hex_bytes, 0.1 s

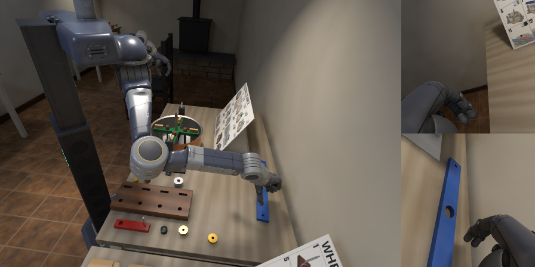R 291 628 505, 26 94 -20, 62 0 79, 63, tips 15 8 124, 24 86 125, 6 86 125, -10 40 66, -21 39 60. L -205 452 1275, 0 100 0, -95 0 -33, 24, tips 15 -27 124, 23 -66 126, 7 -66 126, -10 -40 66, -21 -39 60. Base. Camera 696, 4 57 82, 100 -7 0

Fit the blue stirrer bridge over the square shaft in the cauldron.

8208417EF8388428CC56D800800800800800800800800800800800800800800800800800800800800800BD2800800800800800800800800800800800800800800800800800800
